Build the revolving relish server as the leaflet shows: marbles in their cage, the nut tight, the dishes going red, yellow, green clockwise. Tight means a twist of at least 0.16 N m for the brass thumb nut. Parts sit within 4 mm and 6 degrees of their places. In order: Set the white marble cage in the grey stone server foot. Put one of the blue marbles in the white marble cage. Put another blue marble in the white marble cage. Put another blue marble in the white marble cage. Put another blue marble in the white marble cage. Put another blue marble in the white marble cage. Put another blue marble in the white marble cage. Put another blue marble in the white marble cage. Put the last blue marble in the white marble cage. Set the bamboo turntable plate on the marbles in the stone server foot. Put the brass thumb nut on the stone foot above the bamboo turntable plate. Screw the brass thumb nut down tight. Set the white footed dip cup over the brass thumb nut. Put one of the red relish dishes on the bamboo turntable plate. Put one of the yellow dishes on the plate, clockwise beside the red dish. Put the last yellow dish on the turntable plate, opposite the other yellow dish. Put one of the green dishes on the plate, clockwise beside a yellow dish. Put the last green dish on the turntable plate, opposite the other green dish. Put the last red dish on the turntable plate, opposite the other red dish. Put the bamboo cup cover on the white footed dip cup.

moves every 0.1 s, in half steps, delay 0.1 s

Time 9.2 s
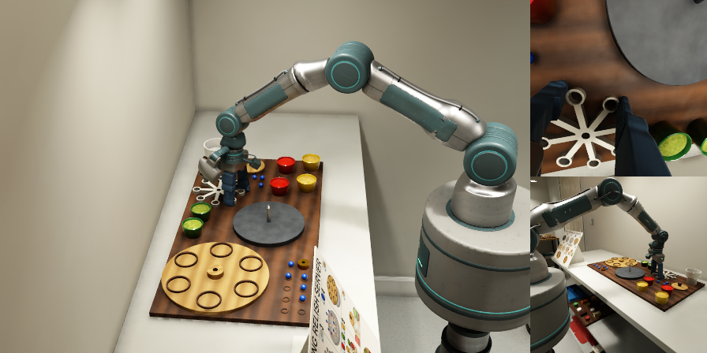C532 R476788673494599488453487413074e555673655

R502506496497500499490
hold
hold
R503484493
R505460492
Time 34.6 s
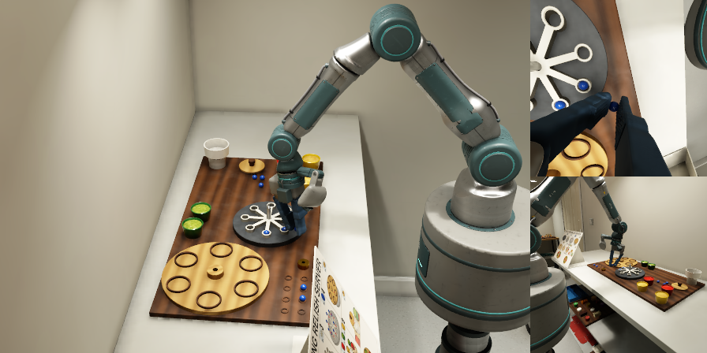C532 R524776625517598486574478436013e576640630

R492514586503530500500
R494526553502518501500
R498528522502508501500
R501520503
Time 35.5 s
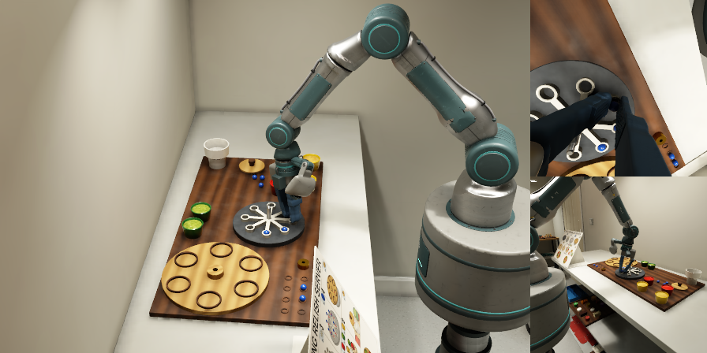C532 R522781643513598484558479421013e573644640

R502498497
hold
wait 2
R504498498500500500510
R506498494
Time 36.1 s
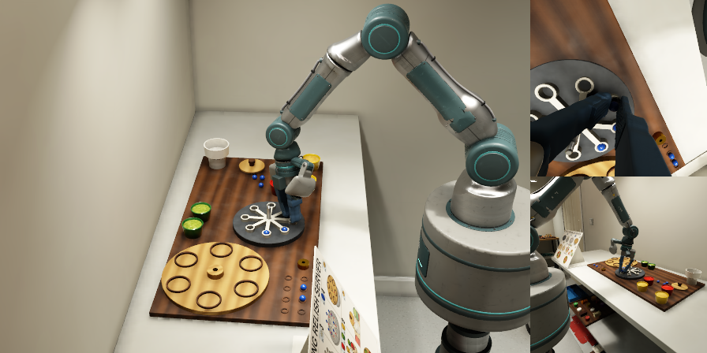C532 R522781643513598484558479421013e573644640

hold
hold
hold
hold
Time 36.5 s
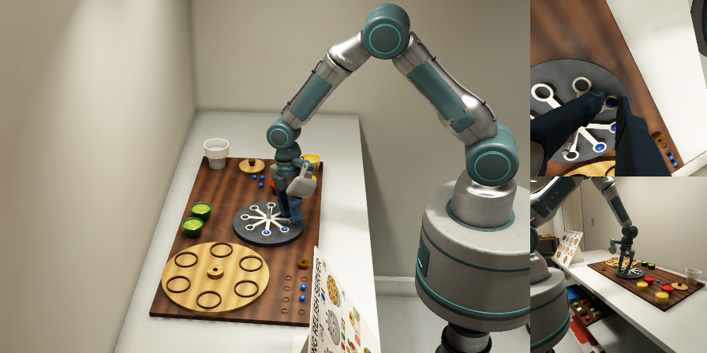C532 R523781642513598484558479421023e573644640

hold
hold
hold
hold
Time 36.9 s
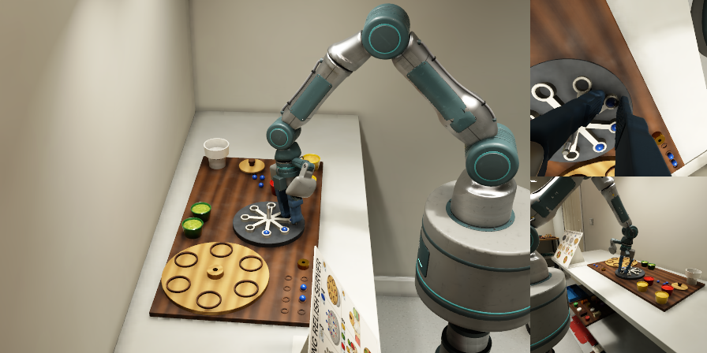C532 R523781642513598484558479421023e573644640

hold
R502478489500498500500
R504462474500492500500
R506462443500484500500
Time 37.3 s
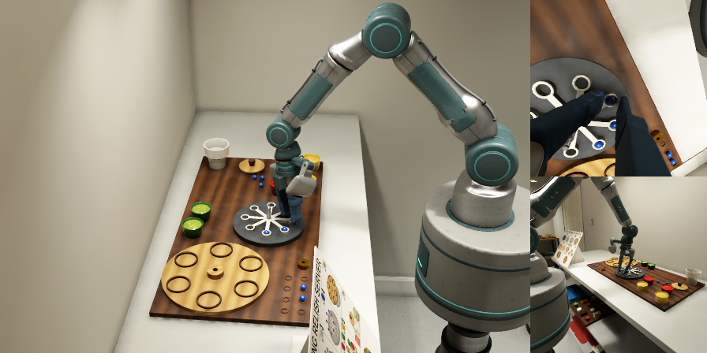C532 R522778641514598484559479422024e573643639

R511478415500476500500
R512492397500470500500
R513500392500468500500
R512502393497468500500
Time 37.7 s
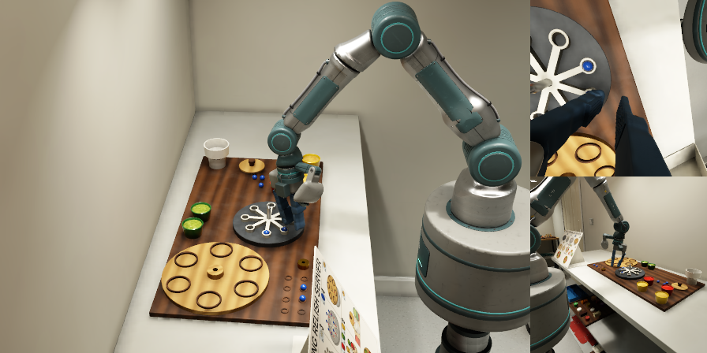C532 R524775623516598487572479434023e576640630

R511502392497468500500
R512502393499468501500
R512502393498468501500
R513502396497470500500
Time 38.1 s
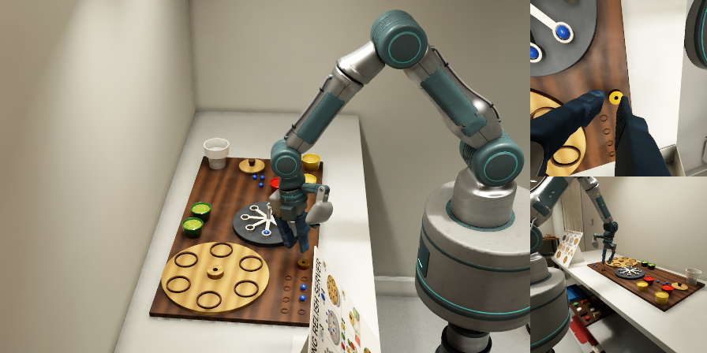C532 R526776601518598491585480452023e576640617

R512504401497472499500
R510502418498476501500
R507500440498482501500
R505498467498490501500
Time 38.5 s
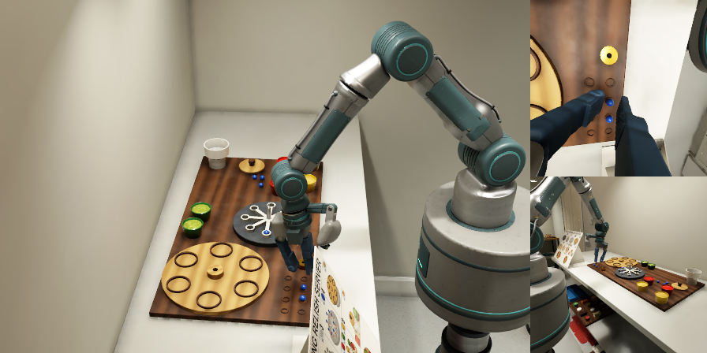C532 R528777582520598494593479469023e576642606

R502500484497494499500
R502498495
hold
hold
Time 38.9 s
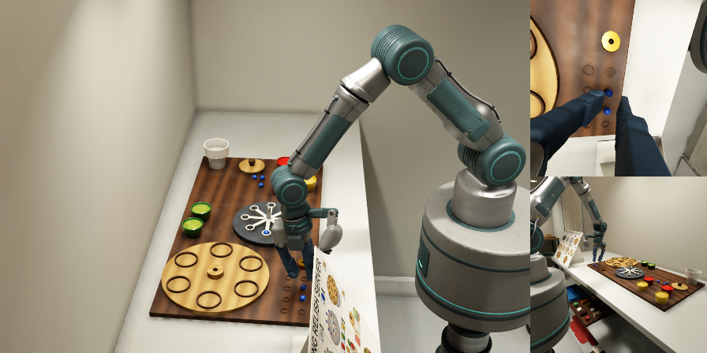C532 R528777579521598494594479473023e576643603

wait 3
R503498503
R504498505
hold
hold
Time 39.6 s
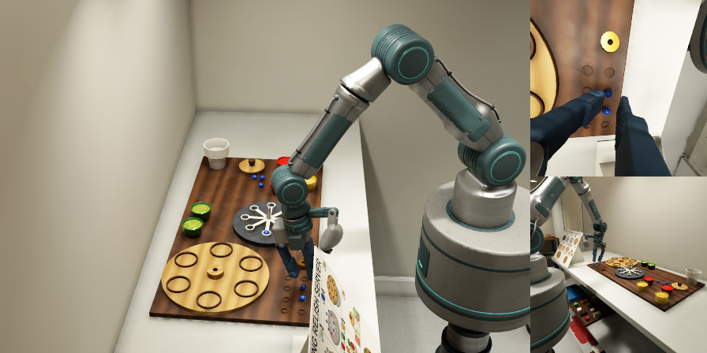C532 R529777579521598494594479473023e576643603

hold
R501518502
R501538502501500502500
R501548504
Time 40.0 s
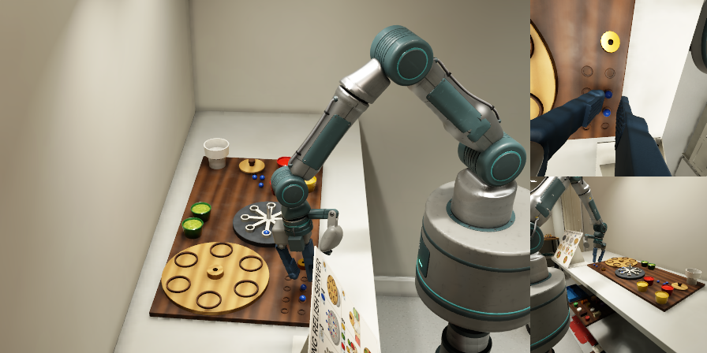C532 R529780579521598494594479473023e575644603

R501540504
R501530504
R503520501
hold
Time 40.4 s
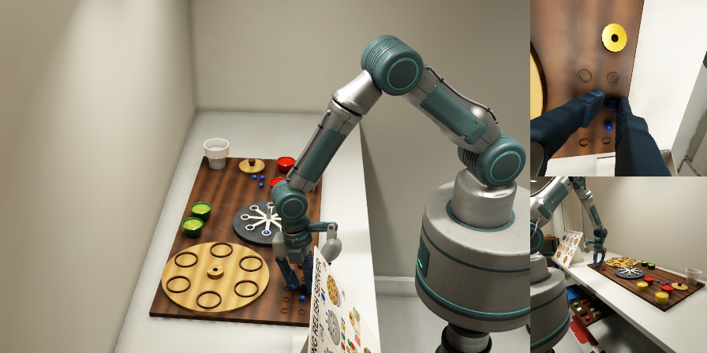C532 R529788580520598494594479473024e571649601

R503500501
hold
R503500501
R503500501499500498487
R501500502
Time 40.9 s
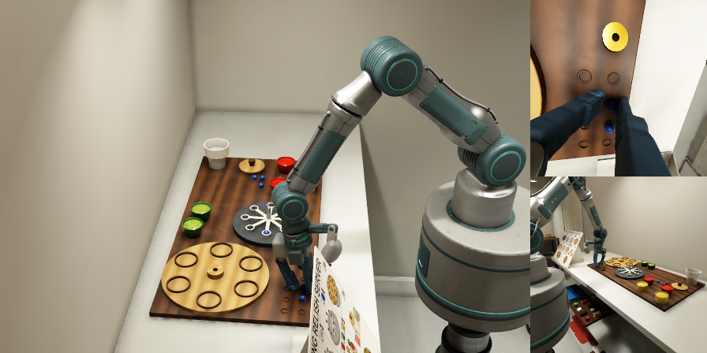C532 R528788580519598494594480473023e570649601

R499500503
R501500502500500500494
hold
hold
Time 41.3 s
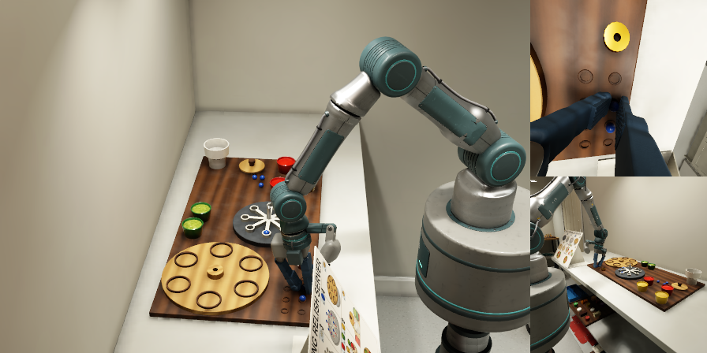C532 R528788580520598494594479473013e570649601

R501498502500500500504
hold
hold
hold
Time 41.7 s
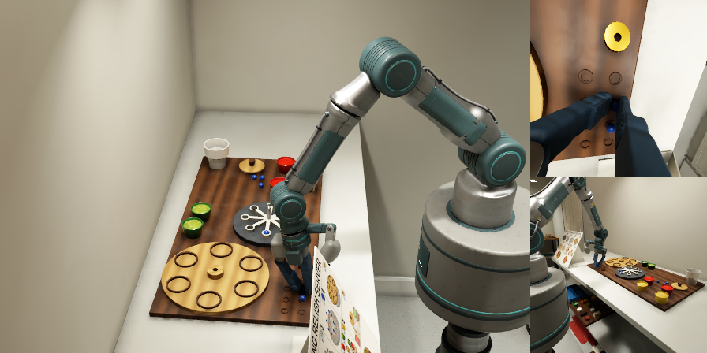C532 R528788580520598494594479473013e570650601

R499478509
R493458520
R475450545
R461456569
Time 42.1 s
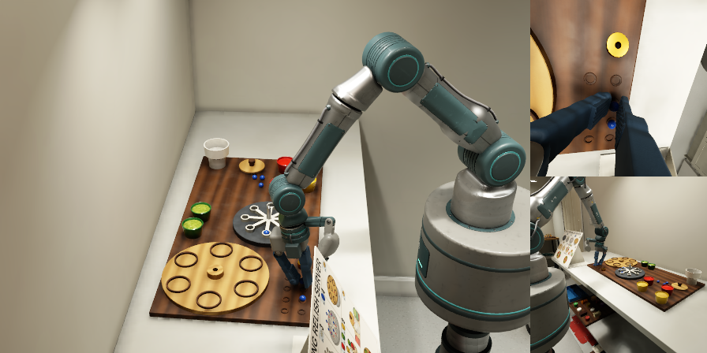C532 R527783582520598494594479473013e571647603

R448470585
R444478591
R445486593
R445486593
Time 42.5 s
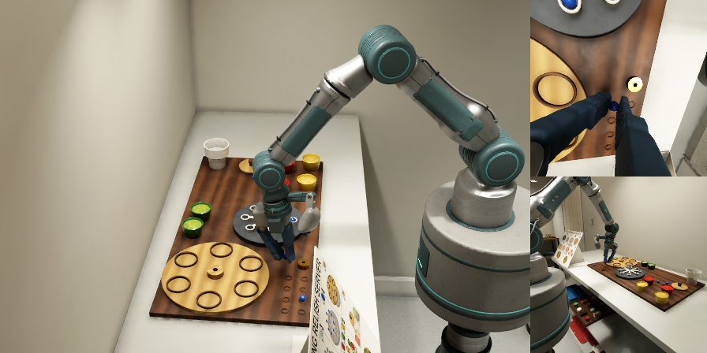C532 R516778599520598493594479473013e569647612

R447488593
R445488593
R445490593
R446492591
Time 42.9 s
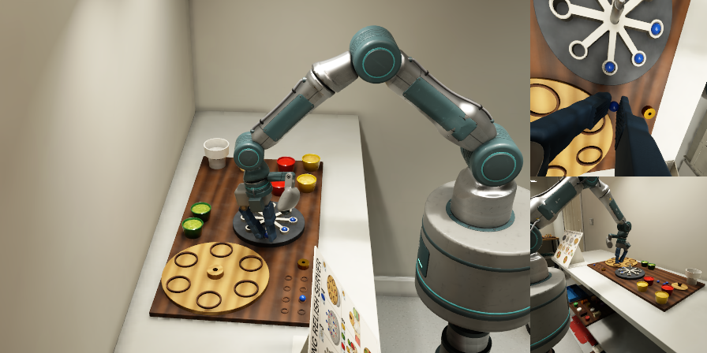C532 R504776618520598493594479473013e565651622

R451504582502500499500
R461516568
R476526542
R492526518501500502500
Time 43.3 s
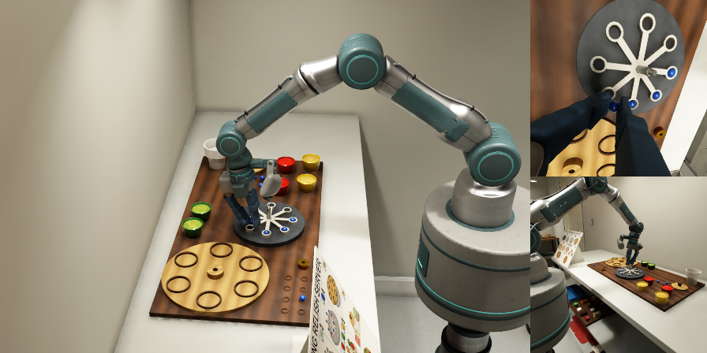C532 R494778634521597493594478473013e559659631

R501516502
hold
hold
hold
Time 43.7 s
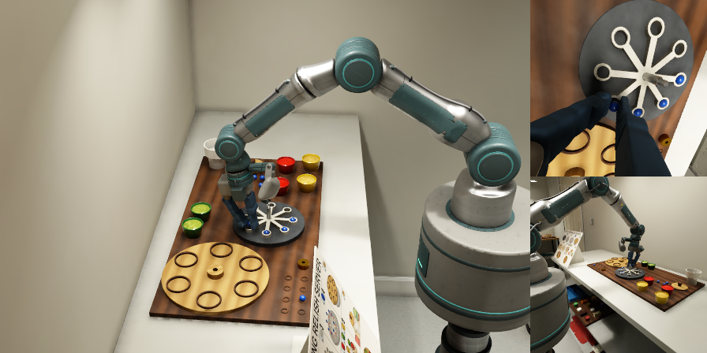C532 R494781635521598493594478473013e557661632

hold
hold
R503498497
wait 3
R504498500500500500510
R506496500
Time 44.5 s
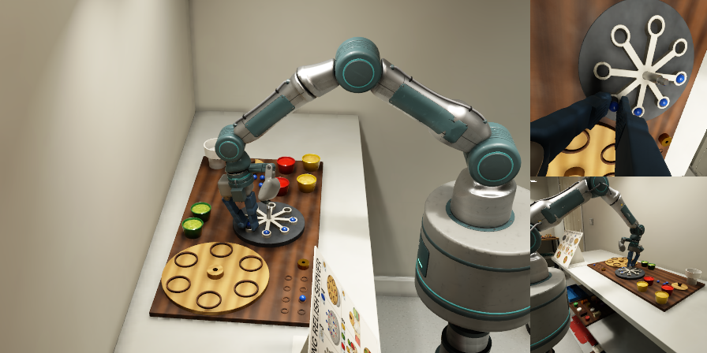C532 R494781634521598493594478473013e557661632

hold
hold
hold
hold
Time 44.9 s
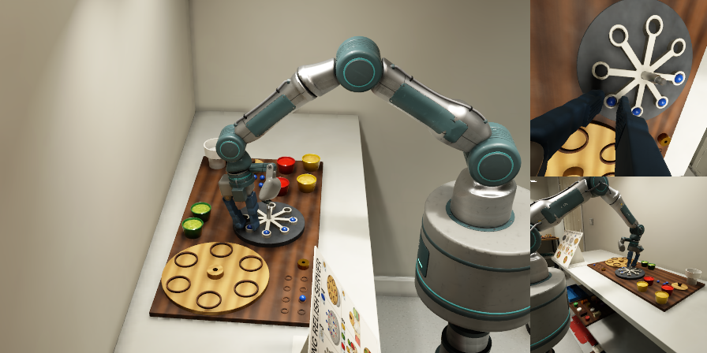C532 R494781634521598494594478473024e557661632

hold
hold
R502476499
R503452501
R503434507
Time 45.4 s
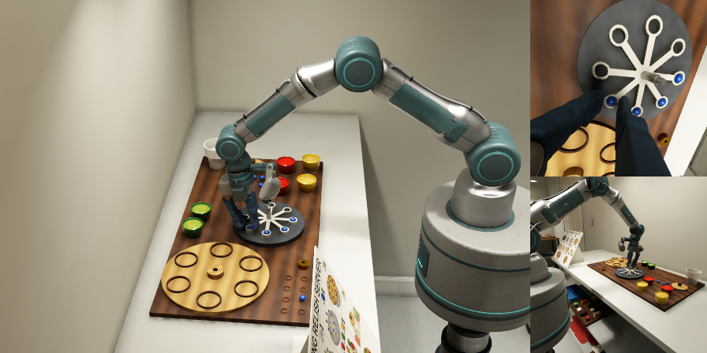C532 R494780634521598493594478473024e558660632

R506438521500502500500
R508456551500504500500
R511480580500504500500
R514502600500506500500
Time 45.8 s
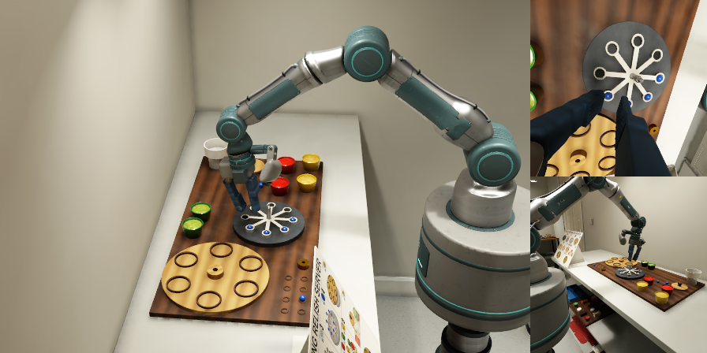C532 R495768639520598493594479472024e562655634

R514514605500506500500
R515518605500506500500
R515518605500506500500
R516518605503508501500
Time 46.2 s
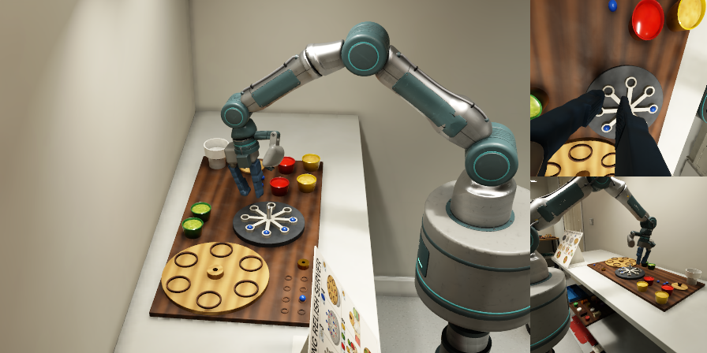C532 R497770660520598492592479468024e563657645

R515518604503508501500
R515516600503506501500
R513516595500504500500
R511514576500504500500
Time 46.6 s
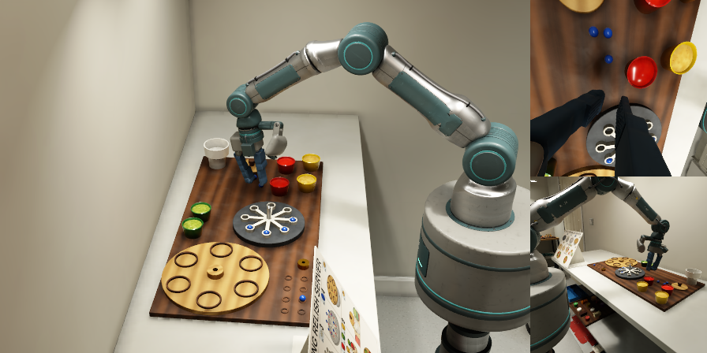C532 R500774682519598491591479464024e563661657

R509510554503504501500
R506502531
R503498514
R502498503
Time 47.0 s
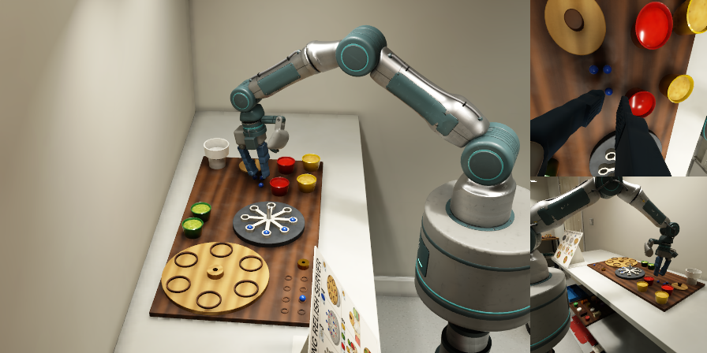C532 R501777694519598491590479461024e563665663

R502498499500500500500
hold
hold
hold
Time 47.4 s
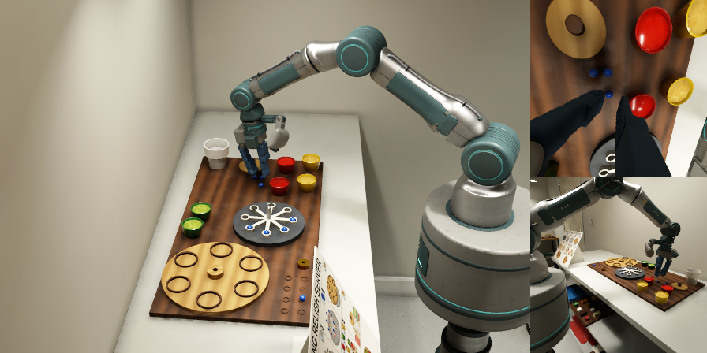C532 R501777695519598491590479461024e563666664

hold
hold
R503498496
hold
R503496496
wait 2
R501518497
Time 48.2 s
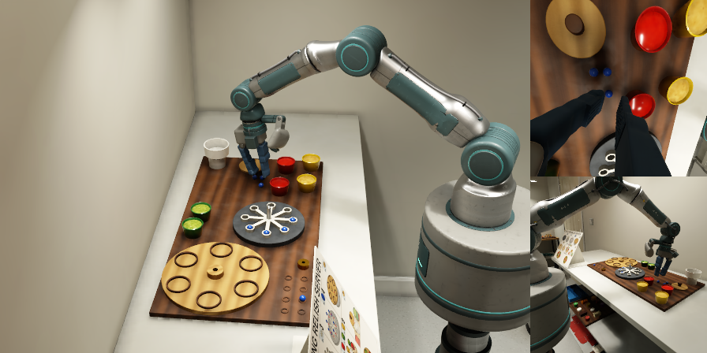C532 R501777695519598491590479461024e563666664

R501540497
R503550496
R503540496
R503528496
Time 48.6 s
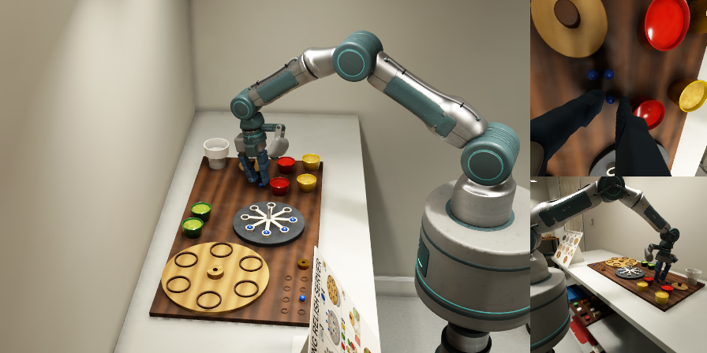C532 R501785695519598491590479461024e561669665

R503518498
R502510499
hold
hold
R502500499500500500487
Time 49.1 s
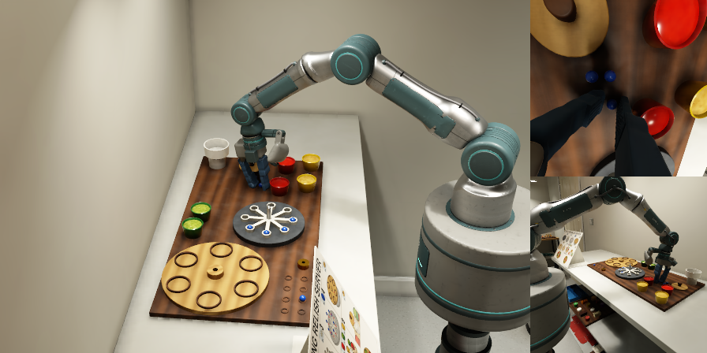C532 R501788695518598491590479461023e560672665

R500500500
R498500501
hold
R501500497500500500495
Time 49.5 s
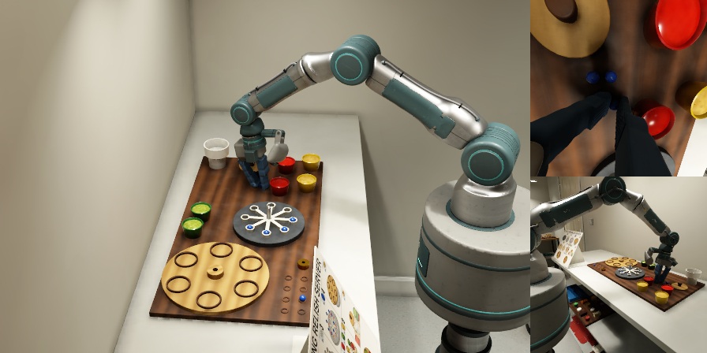C532 R501788695519598491590479461014e560672665

hold
hold
hold
R501478497
R501456497
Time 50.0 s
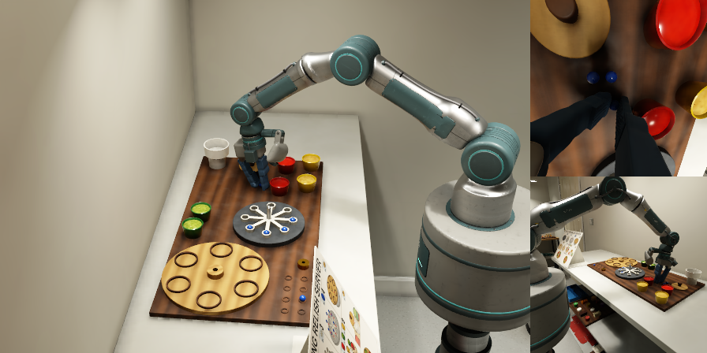C532 R501788695519598491590479461013e560672665

R503434496
R504432491
R507442471
R514460447
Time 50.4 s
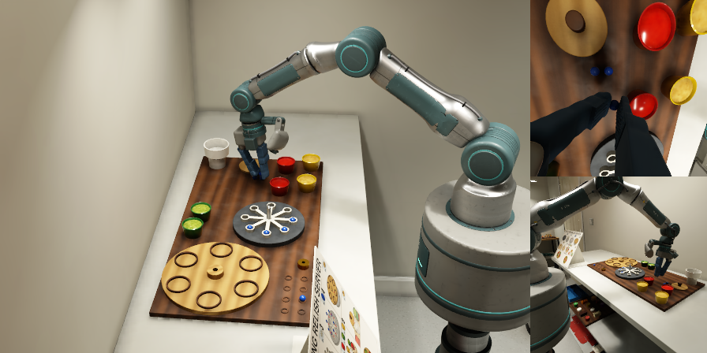C532 R501777694518598491590480461013e563666664

R518478421
R521490406
R523500398
R522508401
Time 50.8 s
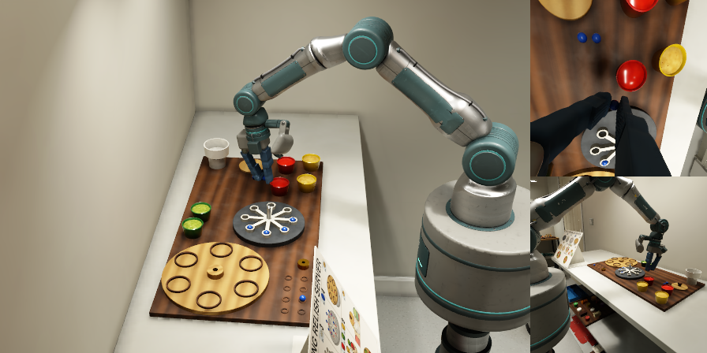C532 R504773678519598491590480461013e565657656

R521518415
R516528434
R511530462
R506526485
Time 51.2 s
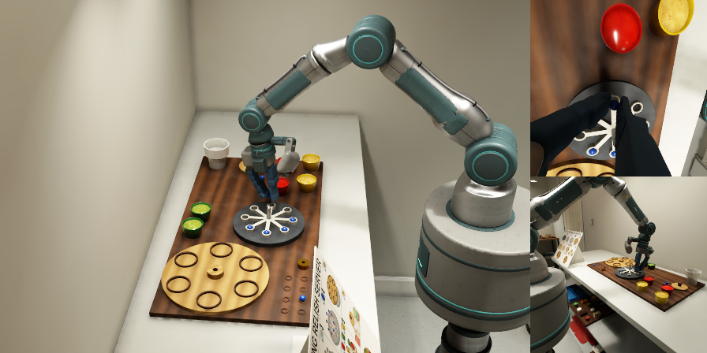C532 R508778662519598491590479461013e566653647

R503516498
R502504499
hold
hold
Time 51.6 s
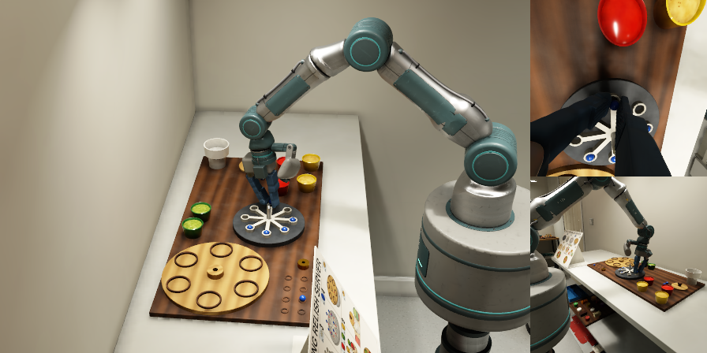C532 R508781661519598491590479461013e565655647

R503498498500500500511
R505498497
R505498497
hold
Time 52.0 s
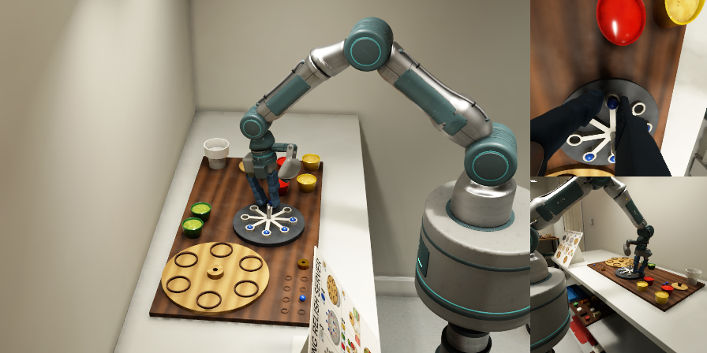C532 R508781661519598491590479461024e565655647

hold
hold
hold
hold
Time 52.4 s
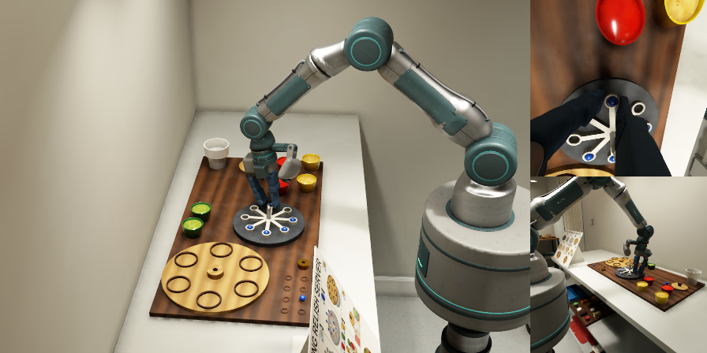C532 R509781661519598491590479461024e565654647

hold
R503498501
hold
hold
hold
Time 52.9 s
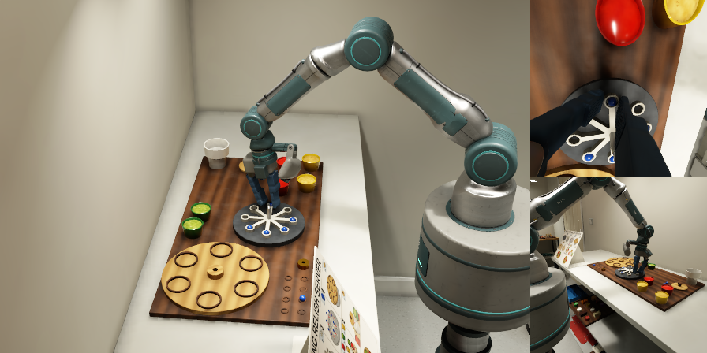C532 R509781661519598491590479461024e565654647

R503474496
R505448488
R509430463500496500500
R516430434500492500500
